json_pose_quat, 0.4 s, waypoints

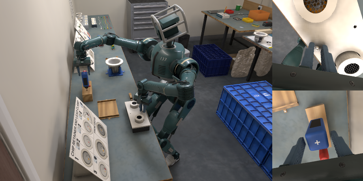R 580 -261 219, 0 0 -100, 93 -36 0, 57. L 347 156 69, -1 0 -100, 44 -90 0, 16. Base. Camera 950 1038 971, -44 -70 -57, -85 53 0
{"right": {"position": [0.580, -0.261, 0.219], "rotation": [0.002, 0.823, 0.568, 0.001], "gripper": 0.057}, "left": {"position": [0.347, 0.156, 0.069], "rotation": [0.000, -0.974, -0.225, 0.003], "gripper": 0.016}, "base": [0.000, 0.000, 0.000]}

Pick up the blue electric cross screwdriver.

{"right": {"position": [0.580, -0.260, 0.183], "rotation": [0.001, 0.823, 0.568, 0.001]}}
